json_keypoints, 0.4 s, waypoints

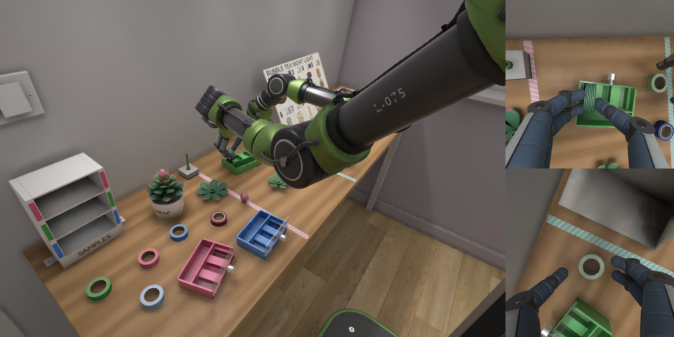R 715 -199 847, 12 -19 -97, -84 -54 0, 62, tips 0 -40 145, 12 38 146, -12 39 146. L 694 -26 870, 27 -16 -95, -14 -98 13, 11, tips 0 13 144, 12 -14 146, -12 -14 146. Base. Camera 131 523 1354, 52 -62 -58, -75 -66 4
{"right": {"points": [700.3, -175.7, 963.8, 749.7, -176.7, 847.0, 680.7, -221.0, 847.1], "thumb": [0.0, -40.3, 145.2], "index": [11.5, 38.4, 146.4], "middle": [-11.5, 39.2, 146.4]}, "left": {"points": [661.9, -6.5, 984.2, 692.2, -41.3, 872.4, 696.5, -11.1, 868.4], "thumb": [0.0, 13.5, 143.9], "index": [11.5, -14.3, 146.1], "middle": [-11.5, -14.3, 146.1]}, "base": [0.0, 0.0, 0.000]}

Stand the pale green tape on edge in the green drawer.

{"right": {"points": [700.3, -174.5, 938.4, 740.4, -181.5, 821.6, 690.3, -213.7, 821.5], "thumb": [0.0, -28.0, 145.2], "index": [11.5, 26.5, 146.4], "middle": [-11.5, 26.9, 146.4]}, "left": {"points": [660.5, -12.8, 969.3, 693.1, -33.9, 855.3, 696.0, -14.2, 854.2], "thumb": [0.0, 5.0, 140.4], "index": [11.5, -6.8, 143.4], "middle": [-11.5, -6.8, 143.4]}}
